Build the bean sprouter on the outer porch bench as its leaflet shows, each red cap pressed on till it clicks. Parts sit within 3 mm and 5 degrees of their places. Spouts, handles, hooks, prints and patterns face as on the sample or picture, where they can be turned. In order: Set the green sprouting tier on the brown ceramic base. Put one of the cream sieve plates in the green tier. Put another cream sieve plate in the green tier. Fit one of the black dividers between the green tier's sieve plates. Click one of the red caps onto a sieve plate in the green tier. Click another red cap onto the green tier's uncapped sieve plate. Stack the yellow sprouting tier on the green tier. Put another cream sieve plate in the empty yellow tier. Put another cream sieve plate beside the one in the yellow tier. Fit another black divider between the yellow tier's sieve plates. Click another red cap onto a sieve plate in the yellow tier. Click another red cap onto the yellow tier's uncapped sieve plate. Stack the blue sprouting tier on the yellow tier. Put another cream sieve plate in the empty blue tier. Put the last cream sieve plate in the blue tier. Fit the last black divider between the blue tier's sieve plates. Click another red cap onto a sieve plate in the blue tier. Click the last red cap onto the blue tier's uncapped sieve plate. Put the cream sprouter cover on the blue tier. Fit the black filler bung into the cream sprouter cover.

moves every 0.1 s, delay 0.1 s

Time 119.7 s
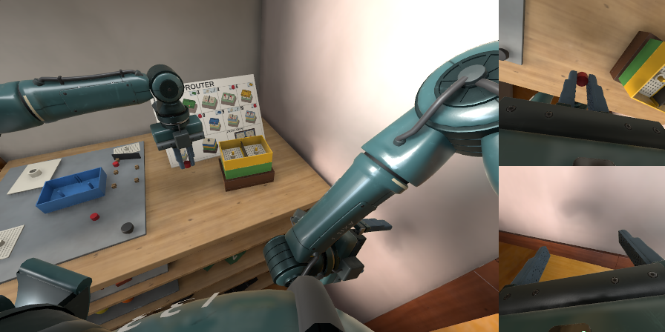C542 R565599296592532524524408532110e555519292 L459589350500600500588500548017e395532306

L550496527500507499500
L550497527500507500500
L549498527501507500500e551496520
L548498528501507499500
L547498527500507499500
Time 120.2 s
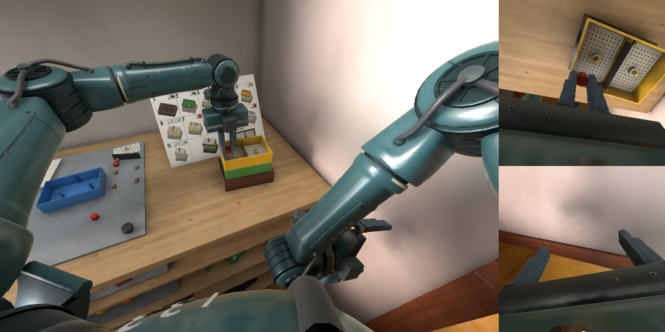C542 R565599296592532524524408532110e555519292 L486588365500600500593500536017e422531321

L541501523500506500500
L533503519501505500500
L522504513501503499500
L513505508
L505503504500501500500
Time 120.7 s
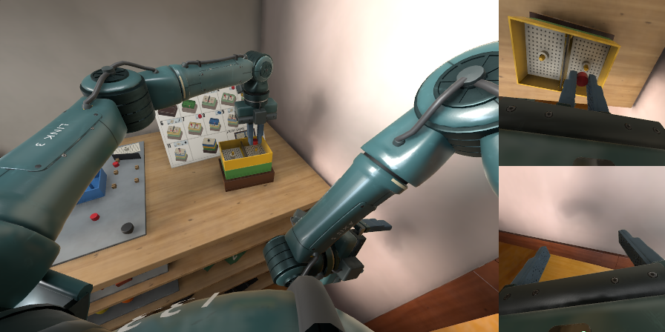C542 R565599296592532524524408532110e555519292 L504589375500600500596500528017e447532325

hold
hold
L499504502
L499509503
L499511502
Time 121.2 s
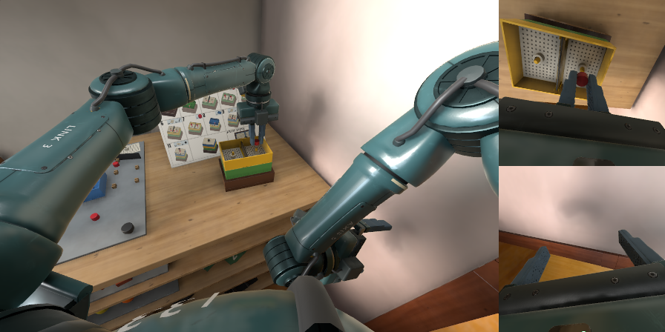C542 R565599296592532524524408532110e555519293 L504590376500600500596500527017e450533325

L499510501
L500509500
L500508500
L500509500
L500512501
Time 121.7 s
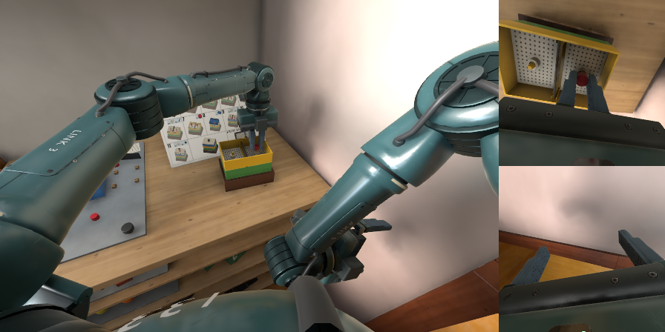C542 R565599296592532524524408532110e555519293 L504595376500600500596500527017e450536325

L500514501
L500517501
L499518501500500500500
Re501500500 L499517501e499503500
L499510501
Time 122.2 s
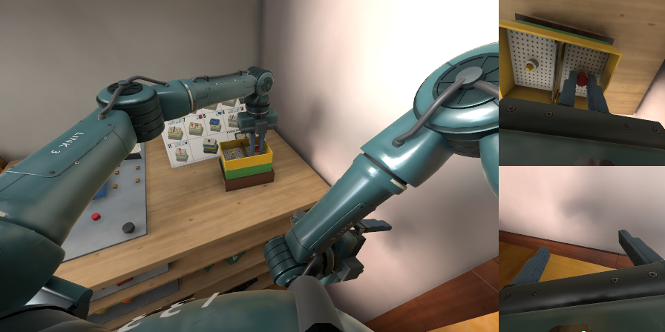C542 R566599297592532524524408531110e555519293 L505597377501600501596499527017e450538326

L499502501
L499499501
L499497501
hold
L500497500
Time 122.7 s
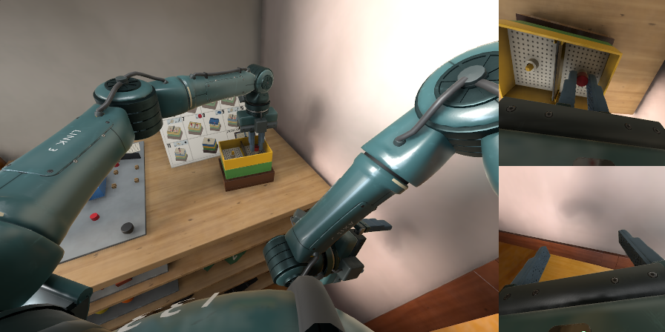C542 R565599296592532524524408532110e555519292 L504596376500600500596500527017e450536325

hold
hold
hold
L500502500
L500504500
hold
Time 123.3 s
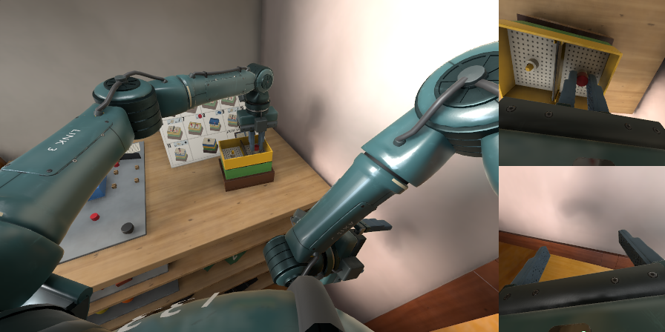C542 R565599296592532524524408532110e555519293 L504595376500600500596500527017e450536325

L500501501500500500511
hold
hold
hold
hold
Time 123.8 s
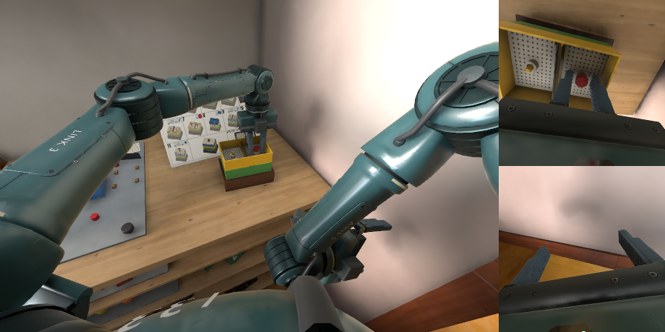C542 R565599296592532524524408532110e555519293 L504596376500600500596500527028e450536325

L500494500
L500485500
L499471499
L495463497
L478472488
L461489479500500501503e448489496
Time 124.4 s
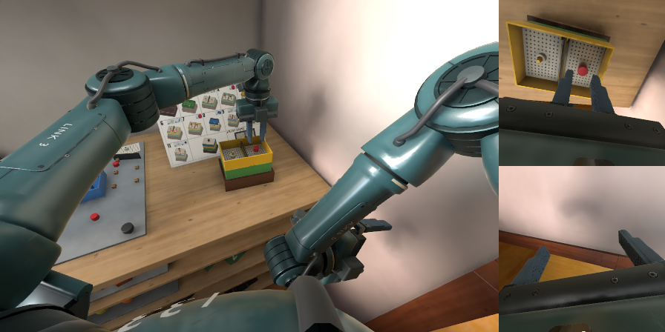C542 R565599296592532524524408532110e555519292 L503585376500600500596500527028e449531325

L452499475e440494492
L451503474e440499487
L451505474e444502484
L452506474e447503480
L452507474e450504477
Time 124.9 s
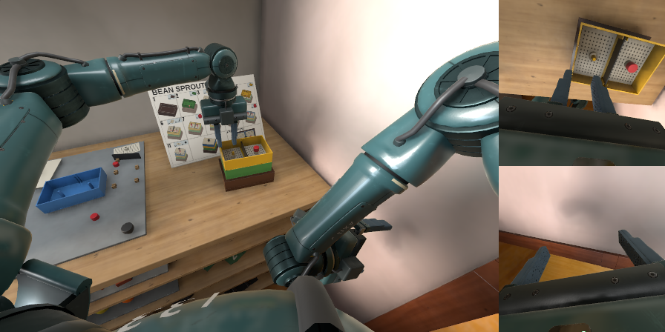C542 R565599296592532524524408532110e555519292 L480583363500600500596500527031e419529320

L452507474
L451507474
L452507474
L452508474
L452508474
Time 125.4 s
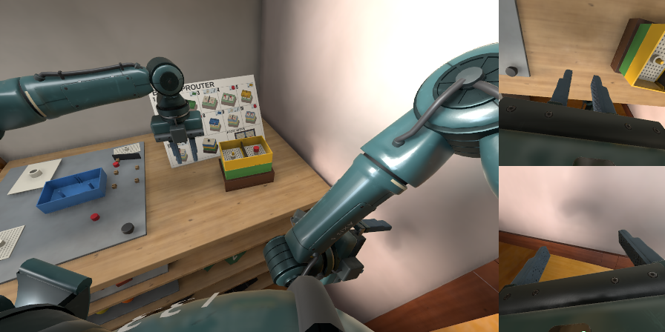C542 R566599296592532524524408532110e555520293 L454587349500600500596500527031e394532305

L452507474
L453507474
L453508474
L453508474
L453508474
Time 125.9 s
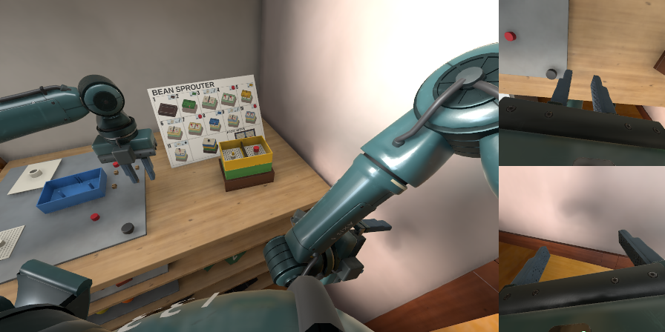C542 R565599296592532524524408532110e555519293 L429591334500600500596500527031e376538282

L453508474
L453508475e490512450
L453509475e493513451
L453509475e497512454
L453509474
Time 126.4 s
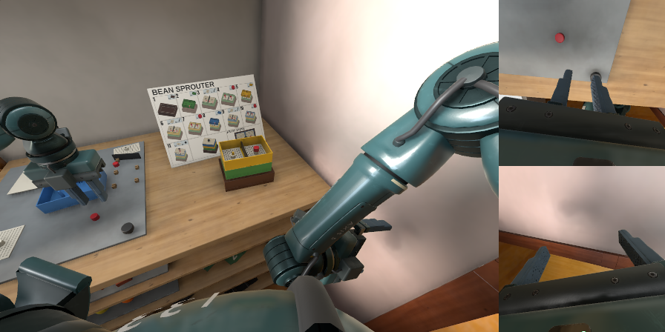C542 R565599296592532524524408532110e555519293 L403595320500600500596500527031e368543254

L453509474
L453509474
L454509474
L454509474500500500500e507505470
L454510475e507505475
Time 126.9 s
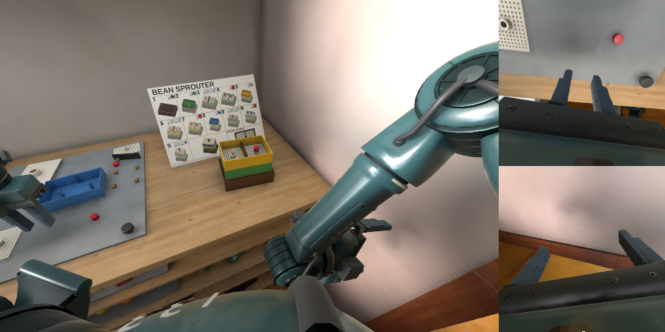C542 R565599296592532524524408532110e555519293 L377600306500600500596500527031e370546232

L453510475e507504478
L453511475
L454511475
L455512475500500500500
L457512476
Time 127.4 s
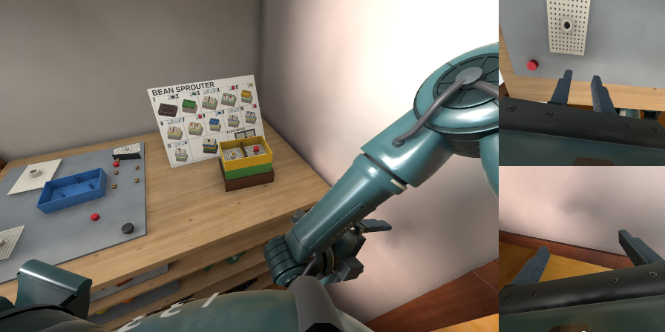C542 R566599296592532524524408532110e555520293 L352606292500600500596500527031e373548221

L463511480e501504498
L471511484
L481509490
L489506494
L495503498
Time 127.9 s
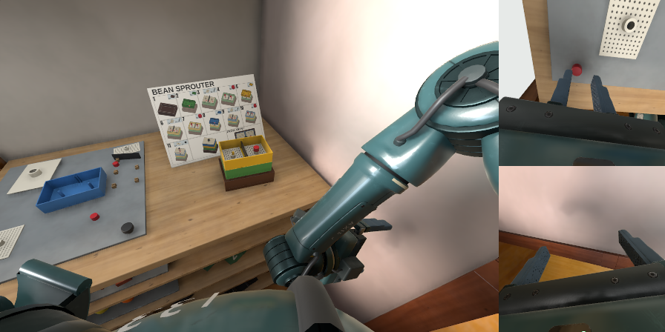C542 R565599296592532524524408532110e555519292 L334612282500600500596500527031e374549220

hold
hold
hold
hold
L500504500
L500509499
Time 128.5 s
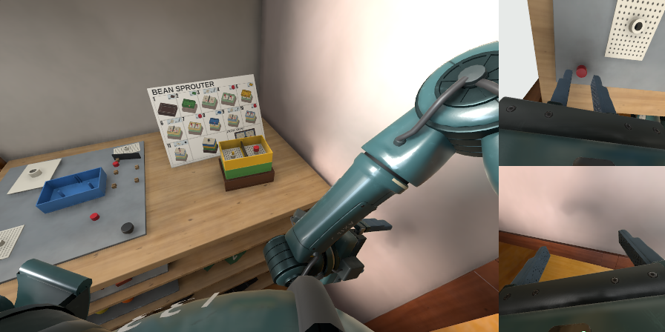C542 R565599296592532524524408532110e555519292 L333612282500600500596500527031e374549220

L500513499
L500515499
L500513500
L500508500
L500503500
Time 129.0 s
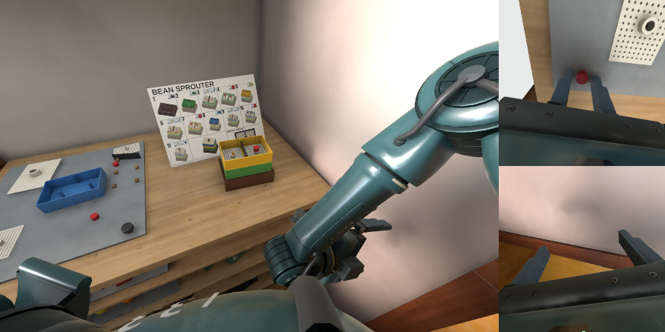C542 R565599296592532524524408532110e555519292 L333619281500600500596500527031e374550220

hold
L500500500500500500469
hold
hold
hold
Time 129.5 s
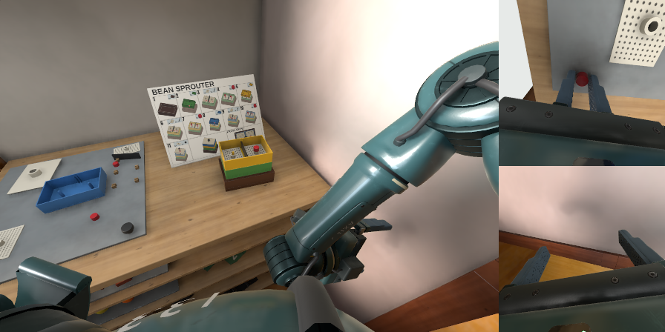C542 R565599296592532524524408532110e555519292 L333620281500600500596500527019e374550220

L501499500
L501493500
L504486502
L517483510
L532482518e500497499
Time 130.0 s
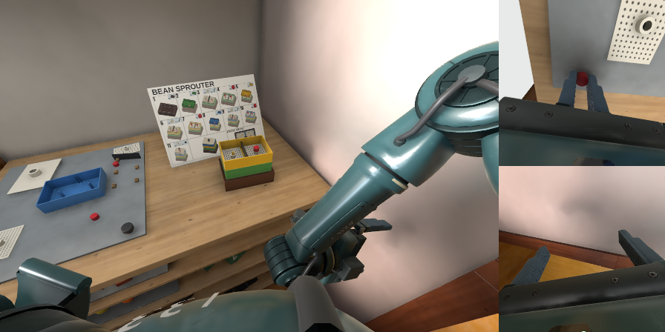C542 R565599296592532524524408532110e555519292 L334617282500600500596500527018e374549220

L541483524e499501503
L545486526
L547488528
L547488528
L548489528
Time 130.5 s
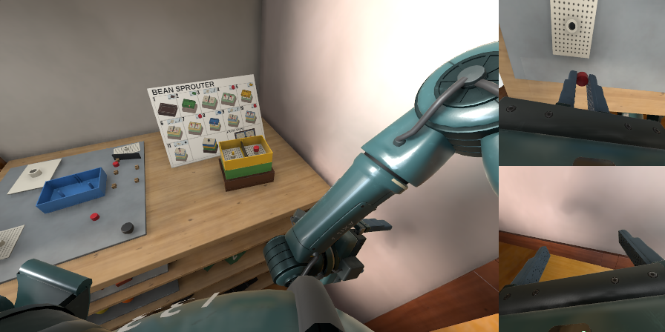C542 R565599296592532524524408532110e555519293 L355608294500600500596500527018e373548222

L548489528500500500500e493499525
L548490528e493500529
L547490527e494499533
L547490528e494495536
L547491528e496494541
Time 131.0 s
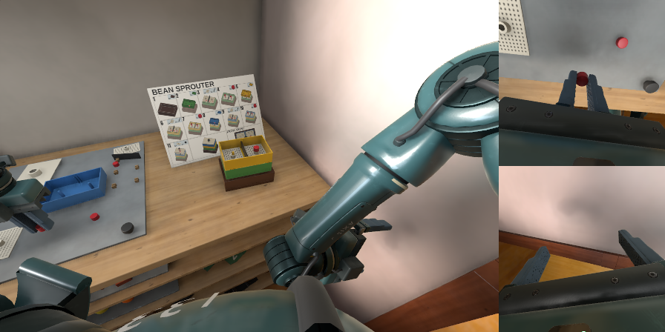C542 R565599296592532524524408532110e555519293 L381603310500600500596500527018e369547236

L548491528
L548490528
L548491528
L548492528
L548492528
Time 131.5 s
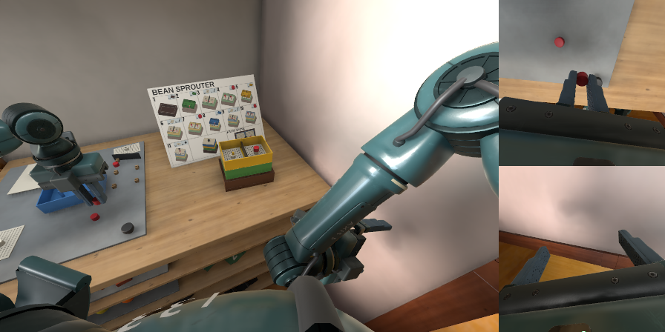C542 R565599296592532524524408532110e555519293 L407597325500600500596500527018e369542261

L547492528
L548491528501500500500
L548492528
L548492528e530487546
L548493528e533487543
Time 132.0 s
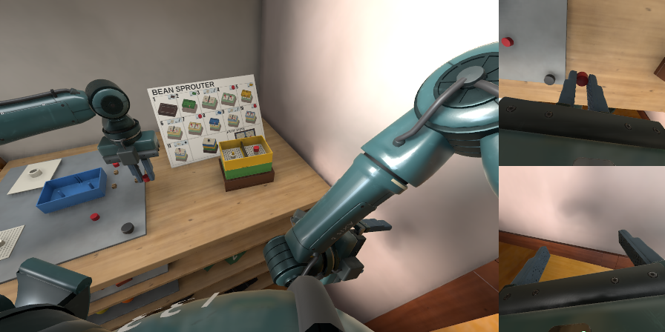C542 R565599296592532524524408532110e555519293 L433593340500600500596500527018e380536289

L548493528e537487540
L549493527
L549493528
L548494527
L548496527
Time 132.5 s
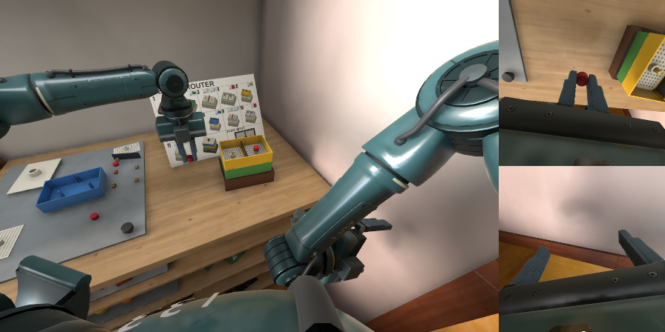C542 R565598296592532524524408532110e555519292 L460589355500600500596500527018e401530310

L547496526500500499500
L540499523
L532501519
L522502513
L513503508
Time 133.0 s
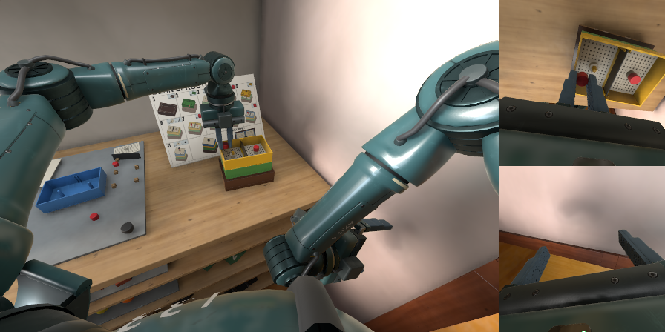C542 R565598296592532524524408532110e555519292 L482588369500600499596500527018e424530322

L505503504
hold
hold
hold
L500504499
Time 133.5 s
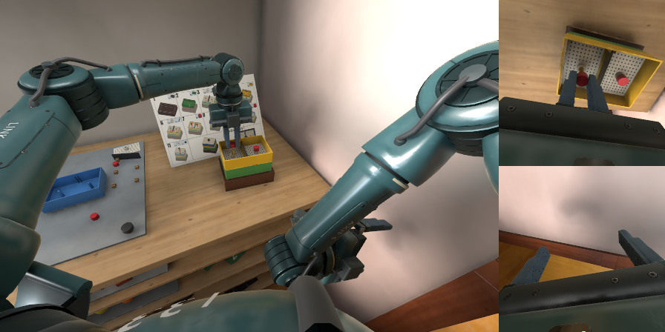C542 R565598296592532524524408532110e555519292 L486589371500600500596500527018e428530323

L500509499e498500499
L499511499
L499510500
L500509500
L500508500
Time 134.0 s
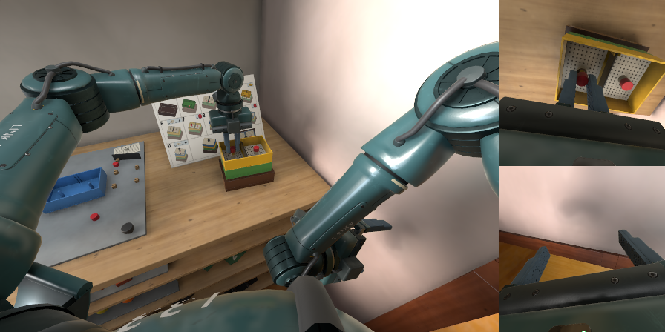C542 R565599296592532524524408532110e555519293 L486594370500600500596500527018e428532323

L500509500
L500511500
L500513500
L500516501
L500517501
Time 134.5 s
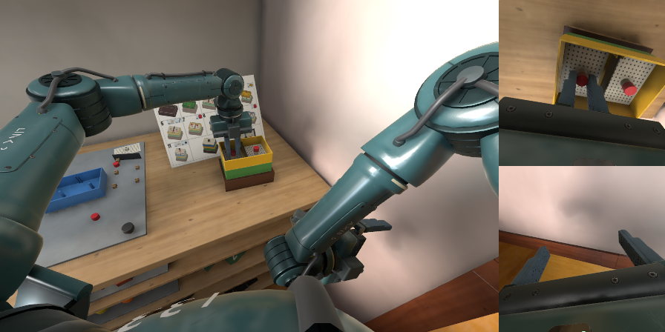C542 R565599296592532524524408532110e555519293 L486597371500600501596499527018e428534324

L499516501
L499509500
L499502500
L499498500
L500496501
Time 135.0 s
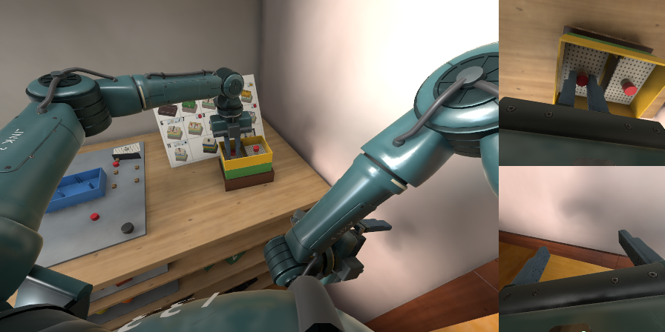C542 R565599296592532524524408532110e555519293 L486596370500600500596500527018e428534323

L500496501
hold
hold
L500499500
hold
L500500500
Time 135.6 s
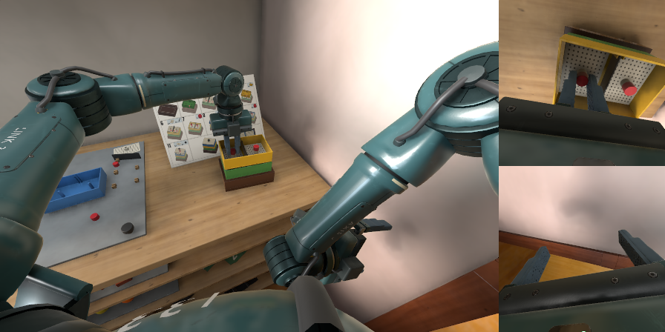C542 R565599296592532524524408532110e555519292 L486595370500600500596500527018e428533323

L500502500
L501505500
hold
L500502501500500500511
hold
hold
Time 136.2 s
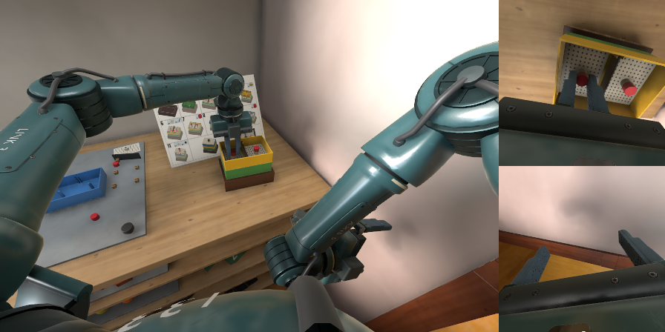C542 R565599296592532524524408532110e555519293 L486597370500600500596500527020e429534323

hold
hold
L500496500
L500490500
L500481499
L500475499e499487498
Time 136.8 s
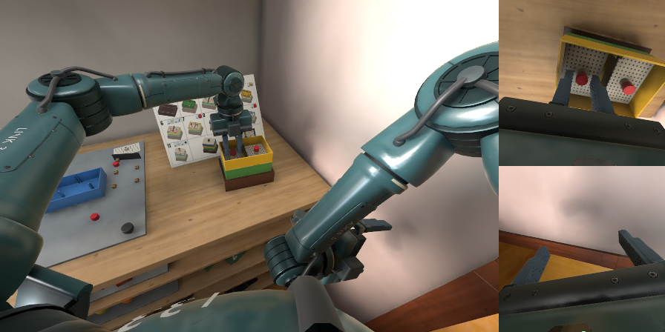C542 R565599296592532524524408532110e555519292 L486595371500600500596500527029e429533323

L500474500e500486498
L499478500e501489499
L500484500e501492499
L500490500
hold
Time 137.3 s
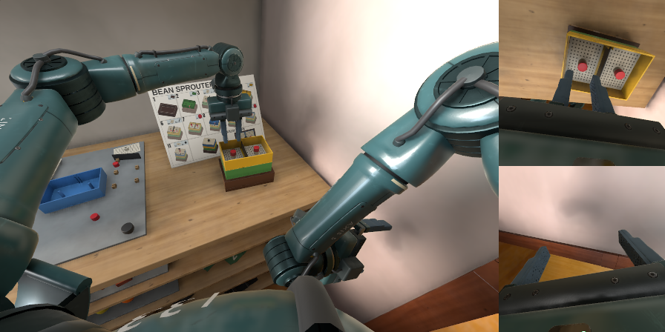C542 R565599296592532524524408532110e555519293 L486583370500600500596500527029e428527323

hold
hold
hold
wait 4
B501503498
B502506495
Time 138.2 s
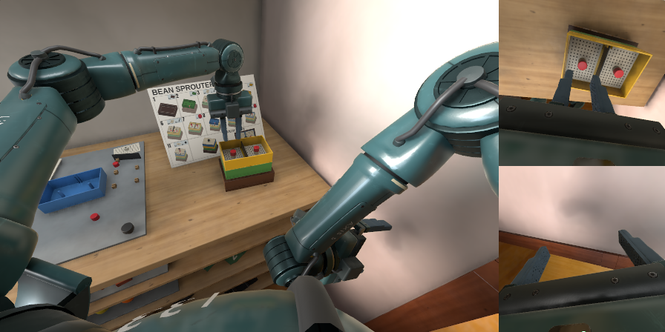C542 R565599296592532524524408532110e555519293 L486582371500600500596500527029e429527322

L500501500 B503508493
B503507493
B503506495
B502503497
hold
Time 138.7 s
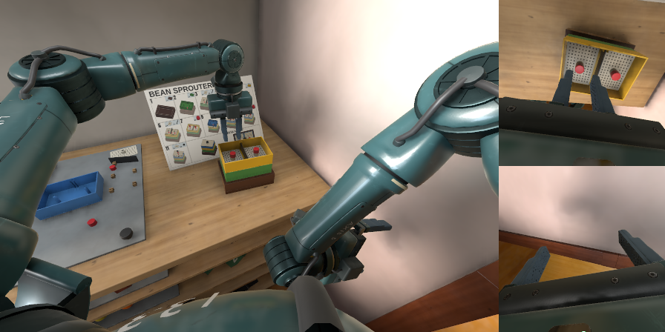C542 R565599296592532524524408532110e555519292 L486582370500600500596500527029e429527322

hold
B500501500
B500502499
B501502498
B501502498
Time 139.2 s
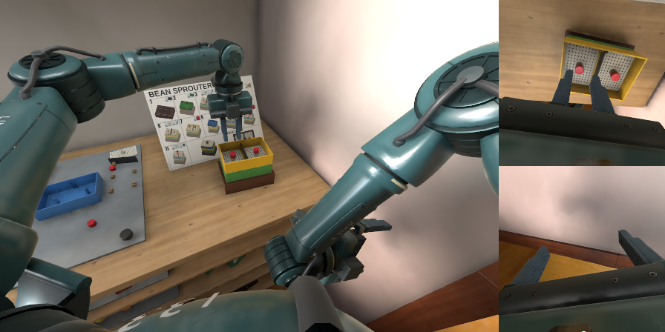C542 R566599296592532524524408532110e556519292 L486582370500600500596500527029e429527322

B501502498
B501503498
B502503497
B502503497
B502504497
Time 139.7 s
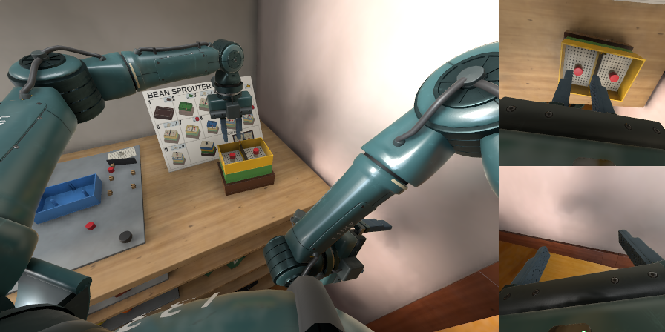C542 R566599296592532524524408532110e555519292 L486582370500600500596500527029e429527322

B501504496
B502504496
B502504496
B502505496
B502505496
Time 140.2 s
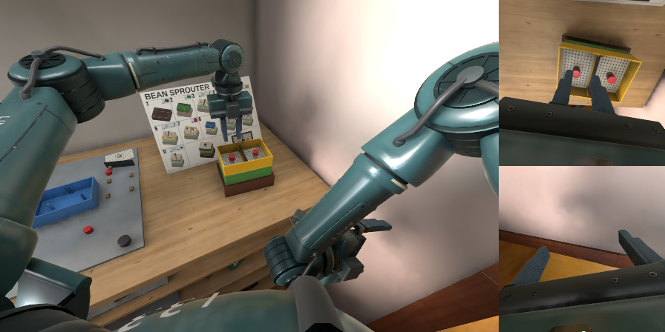C542 R565599296592532524524408532110e555519292 L486582370500600500596500527029e429527322

B502505496
B502505496
B502505495
B502505495
B502505496
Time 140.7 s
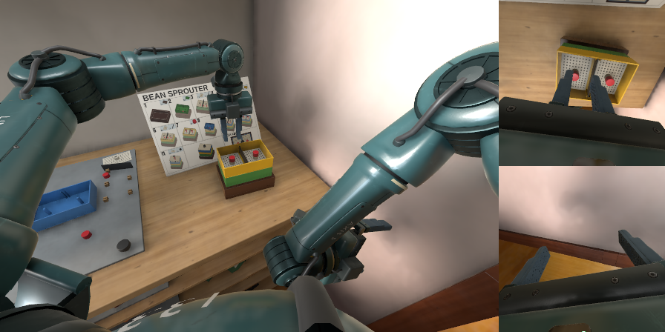C542 R565599296592532524524408532110e555519292 L486582370500600500596500527029e429527322

B503505496
B503504496
B502504496
B502504496
B502505496
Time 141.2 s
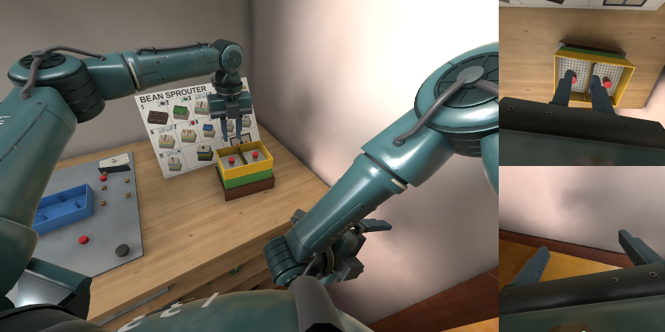C542 R565599296592532524524408532110e555519292 L486582370500600500596500527029e429527322

B502504496
B501504497
B501503497
B501503497
B501503497
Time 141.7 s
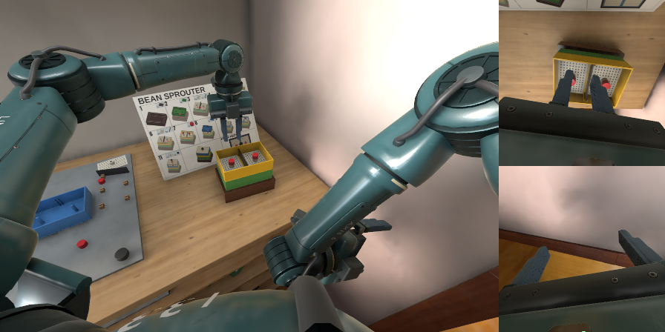C542 R566599296592532524524408532110e555519293 L486582370500600500596500527029e429527322

B501502498
B501502499
B501502499
hold
hold
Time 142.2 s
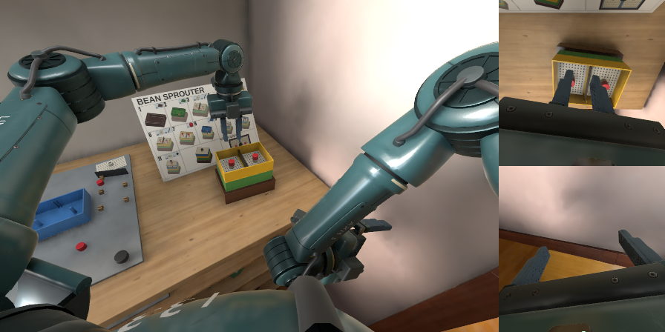C542 R565599296592532524524408532110e555519292 L486582370500600500596500527029e429527322

hold
hold
hold
L496496498500500500540
L489492496501499500540
L474494491502498501540
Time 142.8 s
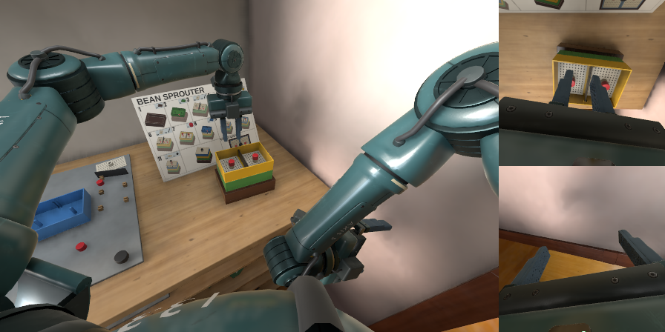C542 R565599296592532524524408532110e555519292 L485581370500600500596500527029e428527322

L460498486502498501540
L452502483502497501540
L449504481503497501540
L448506481503497502536e454503473
L448507481502497502500e457503470
